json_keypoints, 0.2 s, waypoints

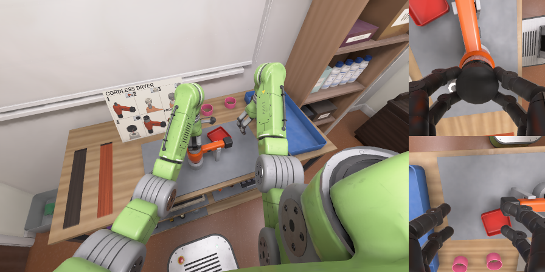R 490 -360 257, 0 0 -100, 0 100 0, 69, tips 18 -43 147, 18 42 147, -18 42 147, -18 -43 147. L 514 -104 221, 0 -1 -100, -98 17 0, 40, tips 20 28 146, 18 -28 146, -18 -26 146, -18 28 146. Base. Head -17 53. Camera 104 -24 823, 57 -18 -80, -30 -95 0
{"right": {"points": [489.8, -360.4, 376.6, 489.5, -404.9, 256.5, 489.5, -315.7, 256.6], "thumb": [18.4, -42.7, 146.9], "index": [18.4, 42.4, 146.6], "middle": [-18.4, 42.4, 146.6], "ring": [-18.4, -42.8, 146.6]}, "left": {"points": [513.9, -103.0, 340.9, 484.3, -98.6, 220.9, 543.2, -109.0, 220.9], "thumb": [19.6, 27.5, 145.6], "index": [18.4, -28.3, 145.7], "middle": [-18.4, -26.2, 145.6], "ring": [-18.4, 27.6, 145.6]}, "base": [0.0, 0.0, 0.000], "head": [-0.301, 0.933]}

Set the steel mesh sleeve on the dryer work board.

{"right": {"points": [489.3, -360.4, 376.5, 489.2, -405.2, 256.5, 489.1, -315.5, 256.5], "thumb": [18.4, -42.6, 147.0], "index": [18.4, 43.0, 146.0], "middle": [-18.4, 43.0, 146.0], "ring": [-18.4, -43.4, 146.0]}, "left": {"points": [513.9, -102.5, 341.9, 491.6, -99.5, 221.9, 536.1, -107.7, 221.9], "thumb": [18.5, 2.3, 136.2], "index": [19.4, 8.7, 128.7], "middle": [-17.4, 7.8, 130.6], "ring": [-17.4, -9.3, 129.5]}, "base": [0.4, 0.0, 0.001], "head": [-0.292, 0.930]}
